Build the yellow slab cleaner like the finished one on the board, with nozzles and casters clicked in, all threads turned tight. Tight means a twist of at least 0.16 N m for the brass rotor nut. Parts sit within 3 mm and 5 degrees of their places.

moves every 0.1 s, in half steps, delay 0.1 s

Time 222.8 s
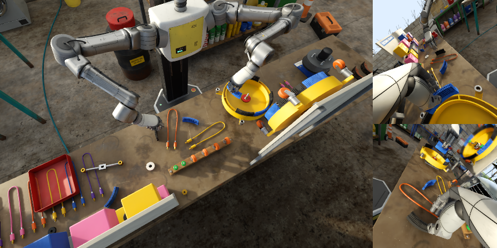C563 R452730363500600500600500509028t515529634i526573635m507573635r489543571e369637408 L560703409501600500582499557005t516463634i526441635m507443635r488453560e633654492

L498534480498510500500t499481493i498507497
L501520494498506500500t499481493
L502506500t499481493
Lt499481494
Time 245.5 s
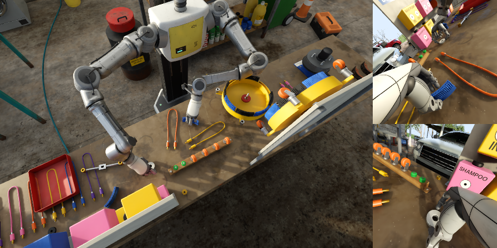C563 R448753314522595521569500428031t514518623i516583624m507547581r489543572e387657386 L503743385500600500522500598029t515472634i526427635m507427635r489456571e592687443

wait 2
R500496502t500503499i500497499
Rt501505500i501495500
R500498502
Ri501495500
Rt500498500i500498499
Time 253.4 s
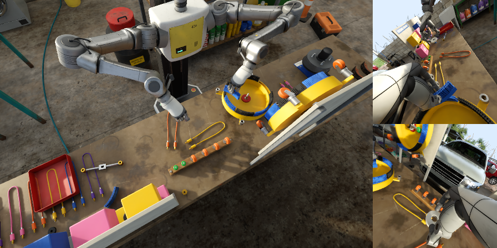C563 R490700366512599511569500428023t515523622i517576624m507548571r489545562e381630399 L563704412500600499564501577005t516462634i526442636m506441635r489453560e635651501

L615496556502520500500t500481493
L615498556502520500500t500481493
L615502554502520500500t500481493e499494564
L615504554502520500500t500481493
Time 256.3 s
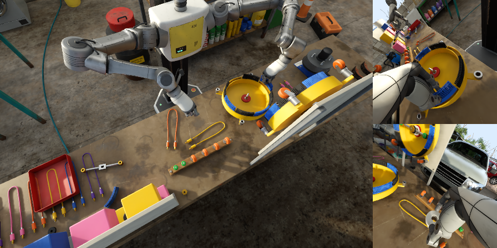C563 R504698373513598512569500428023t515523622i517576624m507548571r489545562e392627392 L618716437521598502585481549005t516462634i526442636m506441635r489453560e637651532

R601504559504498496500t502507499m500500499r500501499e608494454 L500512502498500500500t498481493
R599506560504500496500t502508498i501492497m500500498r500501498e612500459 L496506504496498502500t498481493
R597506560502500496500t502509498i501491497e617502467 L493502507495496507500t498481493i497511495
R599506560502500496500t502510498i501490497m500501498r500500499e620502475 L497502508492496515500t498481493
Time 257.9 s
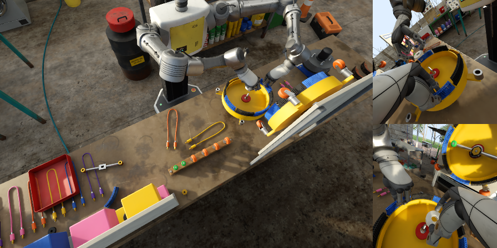C563 R588708420522595521570499428023t515523623i517576624m507549568r489546560e483634385 L620724438496600498587505550005t516462634i525442635m506441635r489453560e638657532

Rt501508498i501491497 Lt497481493
R498500500t501505499i501494498 Lt496481493
R496498500500500498500t501504499m500499501r500500501 Lt496481493
Rm500499502r500499502 Lt496481493
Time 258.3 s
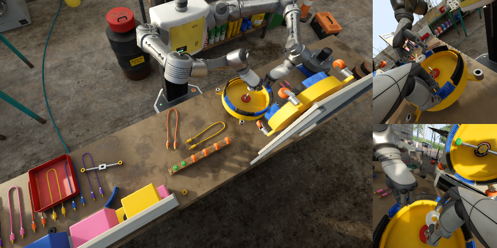C563 R591711421522595521570499428023t515523623i517576624m507549568r489546560e487637386 L620724437496600499587504550005t516462634i525442635m506441635r489453560e638657532

Rm500499503 Lt496481493
R496506500i500495499r500499502e504502502 Lt498490497i499505498m500504498
R496520498 L498498500t500500499i500500501m500501500
R498530498 Lt500501500i500499500m500499500
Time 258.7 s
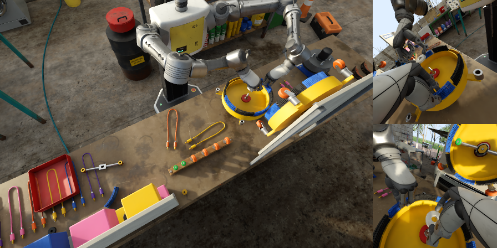C563 R591711421523595521570499428023t515523622i517576624m507548571r489545562e487637386 L620724438496600499586504550005t516462634i525441635m506441635r489453560e638657533

R498536498
R498534500 Lt500500499i500499499m500499499
R498526500 Lt500501500i500498500m500499500
R496514500 Lt499504500i500495500m500494500
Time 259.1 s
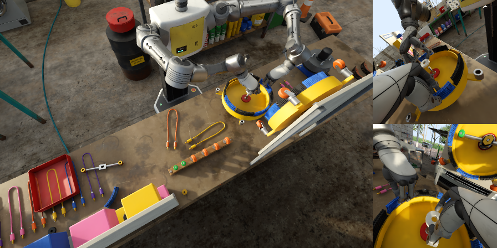C563 R591719421523595521570499428023t515523622i517576624m507548571r489545563e488643385 L620724437496600499586504550009t516465634i526440636m506440635r489453560e638657532

L496490500t499508500i500490500m500490500r500502505
R496500502 L496478500t498510500i500488500m500488500
L496464500t498509500i500488500m500489500r500501506
L496460500500492498500t499505500r500501506
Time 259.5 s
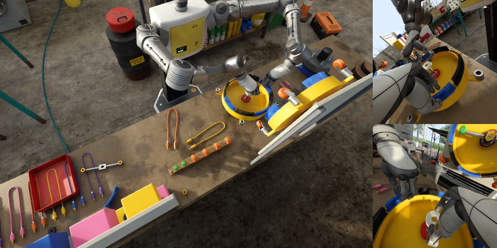C563 R591721421523595520570499428023t515523622i517576624m507548571r489545563e488645384 L620722437496600498586504550025t515472634i526431635m506430635r489455564e638656533

L496468500502476498500t500501500r500501505
L494474501502460498500r500501504
L494474499500448498500r500501502
L494470499500440498500
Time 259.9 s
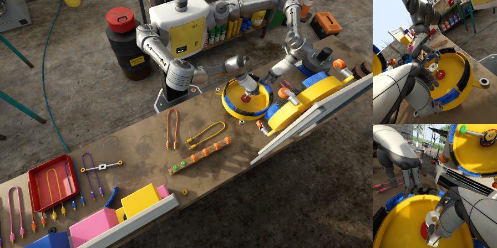C563 R591721421523595521570499428023t515523622i517576624m507548571r489545563e488645384 L620716437497600499577503563037t514476634i526423636m506423635r489456570e636652537

L492468499500438500500
L492468499500438500500
L492470497500438498500
L492470497502440498500
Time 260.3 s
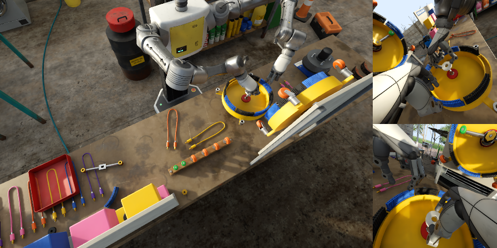C563 R591721421523595521570499428023t515523622i517576624m507548571r489545563e488645384 L619710437499600499542502591037t514476634i526423636m506423635r489457571e633646546

L492470497502440500500
L492472497500444500500
L494476499500452500500
L494480499500462500500
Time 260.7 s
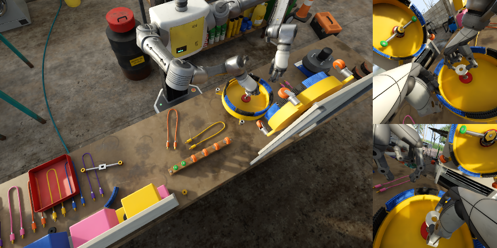C563 R591721421523595521570499428023t515523622i517576624m507548571r489545563e488645384 L618704436500600500500500600037t514476634i526423636m506423635r489457571e632645549

L494484499500470500500e503496488
L496490500500480500500
hold
hold
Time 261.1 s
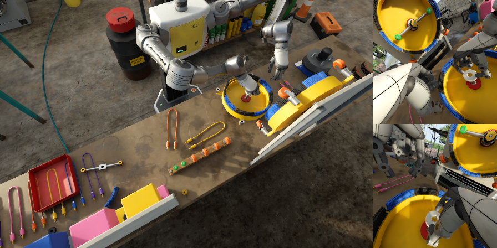C563 R591721421523595521570499428023t515523622i517576624m507548571r489545563e488645385 L617701436499600500477500597037t514476634i526423636m506423635r489457571e632644548

hold
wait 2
R494498499 L494498499
hold
hold
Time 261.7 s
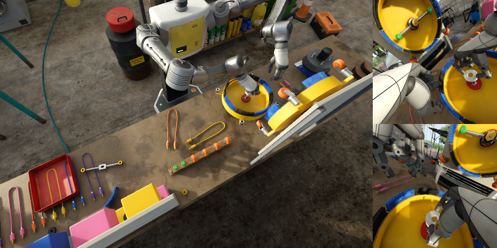C563 R591721421523595521570499428023t515523622i517576624m507548571r489545563e488645384 L617701436499600500476500597037t514476634i526423636m506423635r489457571e633644547

R496498500
hold
Lt500502500i500498500m500498500
R498506500502500500500 Lt500503500i500497500m500497500
R500514500504500498500e502514498
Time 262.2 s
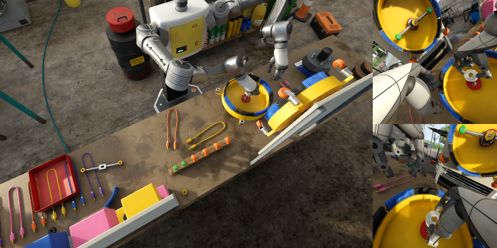C563 R590721420523595521570499428023t515523622i517576624m507548571r489545563e488645384 L617701436499600500476500597038t514477634i526422636m507422635r489457571e633644547

R498514500504500498500
R498510500
R496508500
R496508500
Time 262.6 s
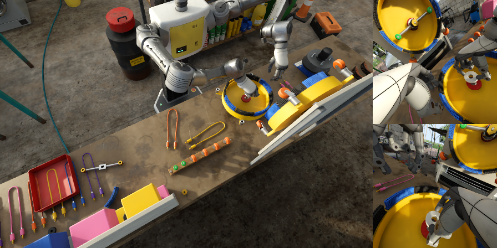C563 R591724420524594523570500428023t515523622i517576624m507548571r489545563e488647384 L617701435499600500476500597042t514479634i526420636m507420635r489457571e633644547

R498514500
R498520502
R496522500
R496524500
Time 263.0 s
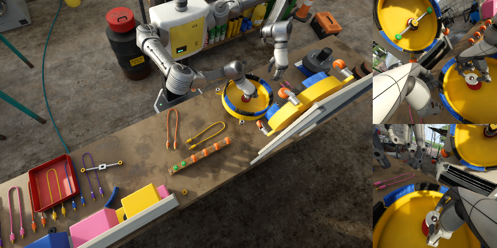C563 R591728420524594523570500428023t515523622i517576624m507548571r489545563e488651383 L617701436499600500476500597042t514479634i526420636m507420635r489457571e633644547

R498524500
R498522500
R496518500
R496512500e504508502
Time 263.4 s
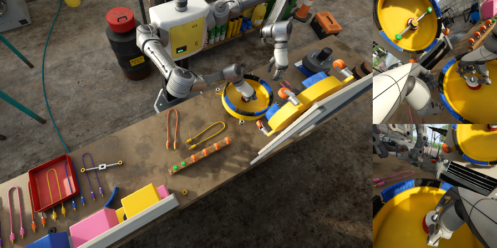C563 R591733420524594523570500428023t515523622i517576624m507548571r489545563e489655383 L617701436499600500476500597042t514479634i526420636m507420635r489457571e633644547

R498508500
R498508502
hold
hold
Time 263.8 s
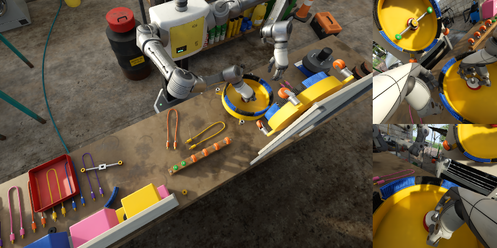C563 R591735420524594523570500428023t515523622i517576624m507548571r489545563e489657383 L617701436499600500476500597042t514479634i526420636m507420635r489457571e633644547

Ri501495498
hold
Rt501504500i501496499
Rt500501500i500498500
R498500500t500499500i499500500
Ri500501500
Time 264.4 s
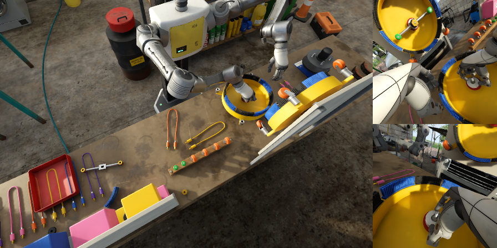C563 R591735420524594523570500428023t515523623i517576624m507548571r489545563e489657383 L617701436499600500476500597042t514479634i526420636m507420635r489457571e633644547

Rt500499500i500502500
R496494500t500498500i500502500
R496488500t499497500i499503500
R498478500t499496501i499505500m500500503r500499502
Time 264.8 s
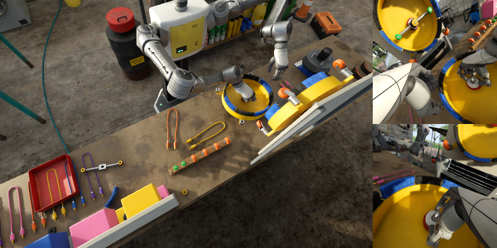C563 R591735420524594523570500428025t515521622i517577624m507548571r489545563e489657383 L617701436499600500476500597042t514479634i526420636m507420635r489457571e633644547

R498470500t500498500m500499506r500499505
R496458502t500500499m500500506r500499506
R496448502t500501499m500500505r500499505e497452506
R498436500m500500503
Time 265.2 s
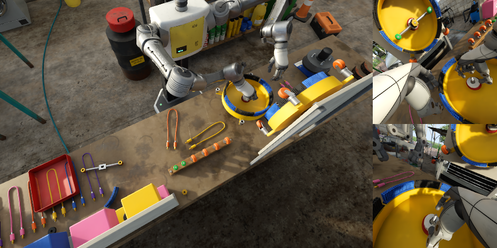C563 R591730420524594523570499428030t514519622i516582624m507547576r489544568e488653383 L617701436499600500476500597042t514479634i526420636m507420635r489457571e633644547

R496426498m500500502r500500502 L496496500
R474440487 L481490494
R450466467498502502500m500500501 L462484484
R424484446500504500500e426484470 L436488469502500498500
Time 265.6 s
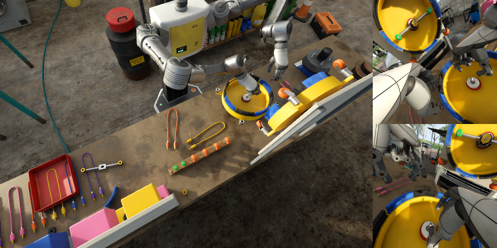C563 R589716419524594522570499428029t515519622i516582624m507547579r489543571e484642383 L616700435499600500476500597042t514479634i526420636m507420635r489457571e633644546

R404494432500504500500e404488464 L417496457
R395500427500504500500e392496466 L402502448
R395504427500504502500e386498470 L392506448
R398504429500506502500e387502478 L390508448
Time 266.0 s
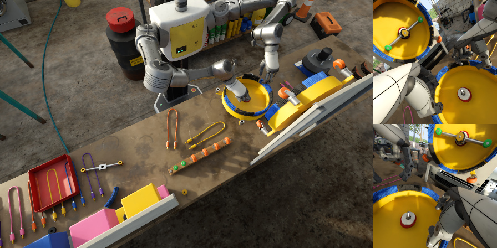C563 R571714406525595521567499426029t515519622i516582624m507547580r489544571e464639376 L600699427500600501476499597042t514479634i526420636m507420635r489457571e636648531

R398504429e386504486 L387510446
R396506429500504502500e385502495 L387510446
R396504429500504502500e384500503 L389510446
R395504427500506502500e384500511 L389512446500502500500e461516365
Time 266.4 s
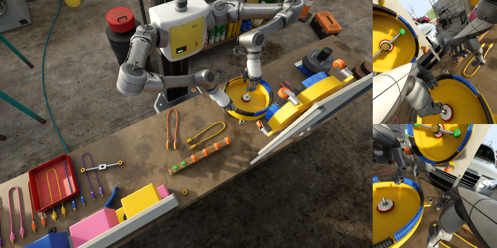C563 R549716390525595520565499424029t515519622i516582624m507547580r489544571e439639373 L576702415500600501476499597042t514479634i526420636m507420635r489457571e635653502

R397504427500506500500e389498518 L389512446e449514369
R400504429500504500500 L389512446e440512374
R400504431500504502500 L390514448e428516379
R400504431500506502500 L392518448498502500500e426516391
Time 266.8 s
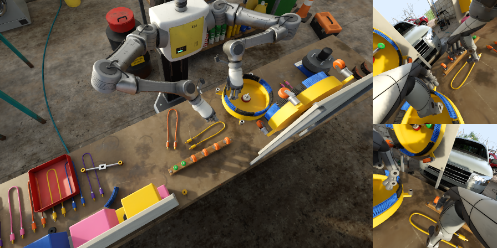C563 R527717375526595519562499421029t515519622i516582624m507547580r489544571e414639377 L553705403500600501477499597042t514479634i526420636m507420635r489457571e624655473

R400504431 L394518447
R400506429500504500500 L394520449
R400506429500506500500 L396520449
R400504431498506502500e448490538 L396524449e407518426
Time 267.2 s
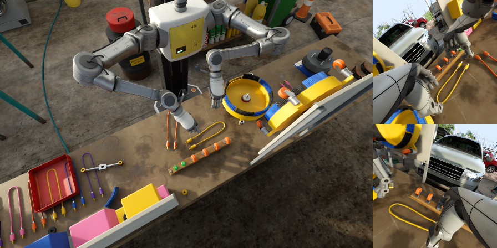C563 R504718359526595519559500419029t515519622i516582624m507547580r489544571e394639386 L529709392500600501477499597042t514479634i526420636m507420635r489457571e606658451

R402504430498506502500e460484535 L398528449e404518434
R404504430 L400532451
R402506430500506502500e469498526 L404536452
R400506431498506502500e472504521 L417538459
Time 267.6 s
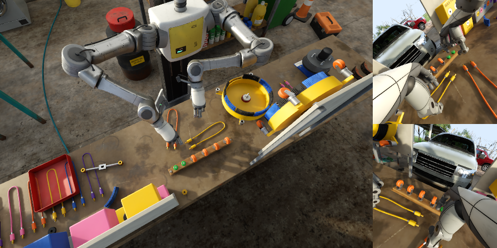C563 R483720344527595518556500417029t515519622i516582624m507547580r489544571e383636395 L506715380501600501478499597042t514479634i526420636m507420635r489457571e585662436

R400508431498506502500e479508514 L434536465
R402508430e487510507 L455534477
R404510432498504502500e494512501 L472532485498502502500
R406512434498506502500e501512494 L487520493
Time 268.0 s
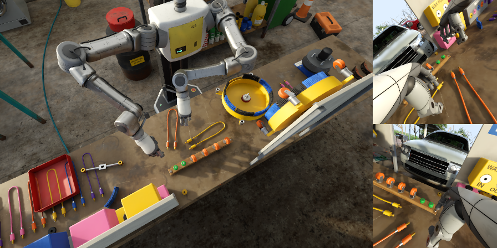C563 R460722328527595517553500415029t515519622i516582624m507547580r489544571e377638399 L491723373501600501478499597042t514479634i526420636m507420635r489457571e569667430

R406514436e505516489
R415516443500504502500 L502498504498500500500
R430518453500504502500
R450520465
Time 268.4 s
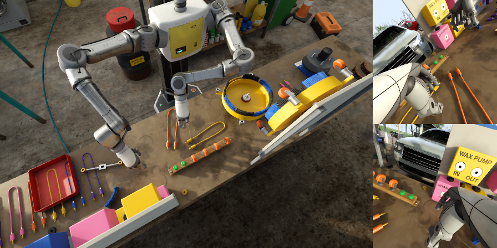C563 R440726314528595516550500413029t515519622i516582624m507547580r489544571e377641399 L489726372500600501478499598042t514479634i526420636m507420635r489457571e567669430

R465520478498502502500
R483512490
hold
R500498504
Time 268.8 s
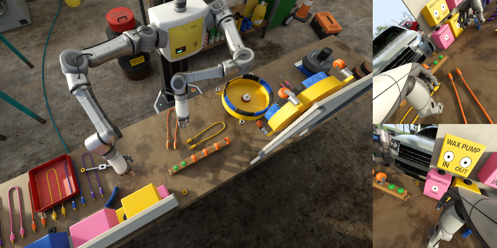C563 R432730308527595515548500413029t515519622i516582624m507547580r489544571e378644396 L489726371500600500478500598042t514479634i526420636m507420635r489457571e567669430

hold
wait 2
R502496504
R505496506 L504498504
R505496506
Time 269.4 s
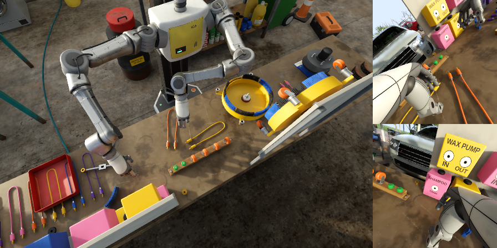C563 R432730308527595515548500412029t515519622i516582624m507547580r489544571e378644396 L489726372500600500478500598042t514479634i526420636m507420635r489457571e567669430

hold
hold
hold
B500498500
B500493500
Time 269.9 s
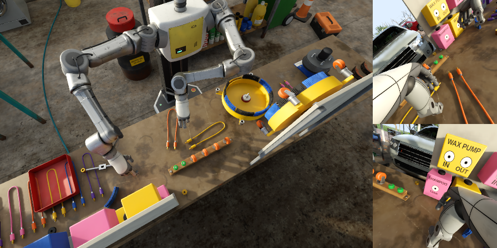C563 R432730308527595515548500412029t515519622i516582624m507547580r489544571e378644396 L489726372500600500478500598042t514479634i526420636m507420635r489457571e568669430

B500486500
B500479500
B500473500
B500467500
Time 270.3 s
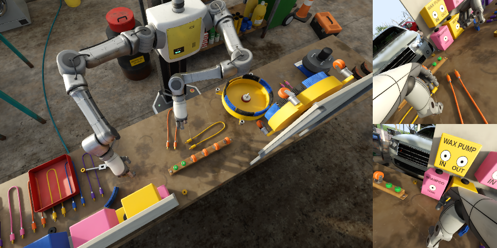C563 R428730305527595515548500412029t515519622i516582624m507547580r489544571e373644394 L485726369500600500478500598042t514479634i526420636m507420635r489457571e563669427

B500461500
B501456500
B501452500
B500447500
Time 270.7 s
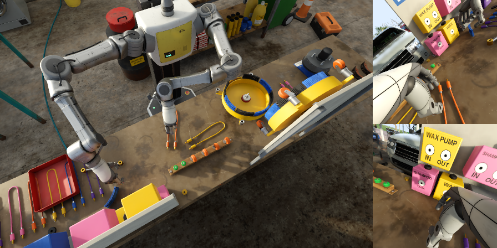C563 R414730297527595515548500412029t515519622i516582624m507547580r489544571e359644386 L471726361500600500478500598042t514479634i526420636m507420635r489457571e549669419

B500444500
B500442499
B500440499
B500439500
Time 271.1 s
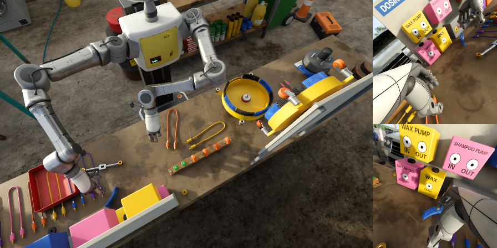C563 R393730286527595515548500412029t515519622i516582624m507547580r489544571e338644374 L450726349500600500479500598042t514479634i526420636m507420635r489457571e528669407

B501437500
B501437500
B500439500
B500441500
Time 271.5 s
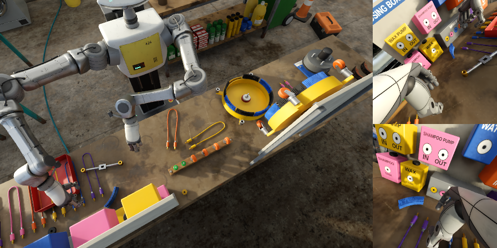C563 R370730272527595515548500412029t515519622i516582624m507547580r489544571e315644361 L427726336500600500479500598042t514479634i526420636m507420635r489457571e505669394

B500444500
B501447499
B500451499
B500454500
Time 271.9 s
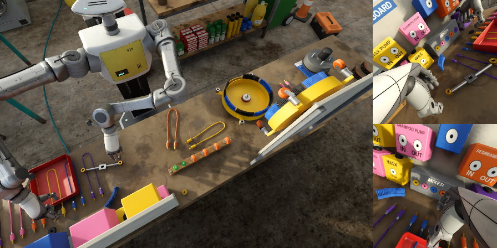C563 R348730260527595515548500412029t515519622i516582624m507547580r489544571e294644349 L405726324500600500479500598042t514479634i526420636m507420635r489457571e484669382

B500459500
B501465500
B500471500
B500477500
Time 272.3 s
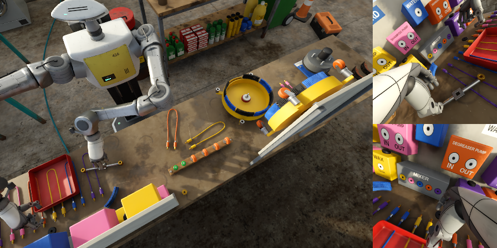C563 R332730251527595515548500412029t515519622i516582624m507547580r489544571e278644340 L389726315500600500479500598042t514479634i526420636m507420635r489457571e468669373

B500484500
B500491500
L502498504
hold
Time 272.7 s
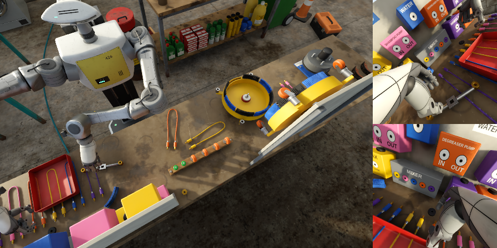C563 R326730248527595515548500412029t515519622i516582624m507547580r489544571e272644337 L383726311500600500479500598042t514479634i526420636m507420635r489457571e462669370

hold
hold
hold
R505494487t500502500i500499499 L500512502
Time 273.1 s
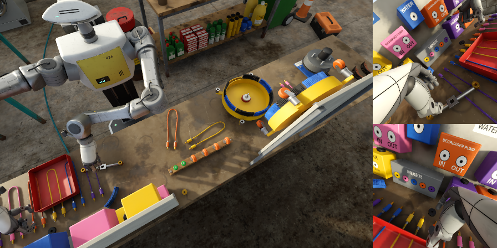C563 R326730248527595515548500412029t515519622i516582624m507547580r489544571e272644337 L383726312500600500479500598042t514479634i526420636m507420635r489457571e462669370

R513492470t501504500i501496499 L504526504500498500500
R523506451500498500500t500501500i500499499 L506536503
R529522438t500502500i501496500r500500499 L506538503498498500500
R528534445500498500500t500500501i500499500r500500501 L504532502498498500500
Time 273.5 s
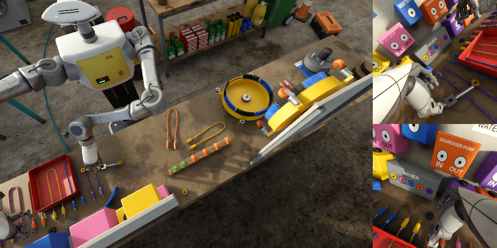C563 R329730241527595515549500413025t515522622i517579623m507547580r489544571e277647332 L384731312500600501478500597042t514479634i526420636m507420635r489457571e462672370

R522538459t500501500r500499500 L502520502
R514532480t500507499i500494499m500500498r500500498 L500508504
R508522495498500500500t500501499i500499500m500500501r500500499
R504510502i500501501m500500501r500500501
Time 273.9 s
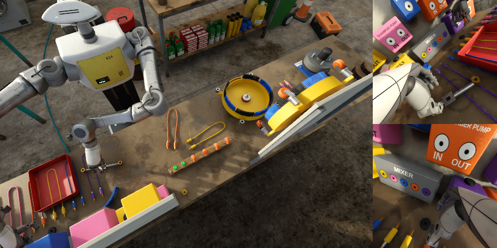C563 R333738232527595516550501413022t515524622i517577623m507547580r489543571e286656323 L384736311500600500477500597042t514479634i526420636m507420635r489457571e462676370

Rm500500501
Rr500500501
Rt500500501
R501494506
